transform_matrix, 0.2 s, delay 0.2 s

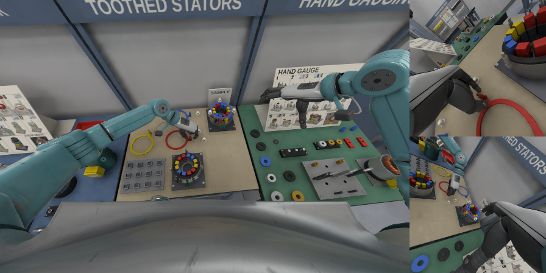R 409 -255 255, 0 0 -100, 70 71 0, 96, tips 15 -30 112, 21 123 113, 4 124 114. L 455 70 26, 0 0 -100, 1 100 0, 13, tips 15 -27 125, 15 -67 126, 7 -43 74. Base. Camera 110 0 612, 51 0 -86, 0 -100 0
right matrix: -0.711 0.703 0.003 0.409 0.703 0.711 -0.002 -0.255 -0.004 0.001 -1.000 0.255; gripper: 0.096; thumb: 0.015 -0.030 0.112; index: 0.021 0.123 0.113; middle: 0.004 0.124 0.114
left matrix: -1.000 0.008 0.003 0.455 0.008 1.000 0.001 0.070 -0.003 0.001 -1.000 0.026; gripper: 0.013; thumb: 0.015 -0.027 0.125; index: 0.015 -0.067 0.126; middle: 0.007 -0.043 0.074
base: 0.000 0.000 0.000

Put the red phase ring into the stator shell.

right matrix: -0.711 0.703 0.003 0.409 0.703 0.711 -0.002 -0.254 -0.004 0.001 -1.000 0.255
left gripper: 0.000; thumb: 0.015 -0.036 0.125; index: 0.016 -0.054 0.126
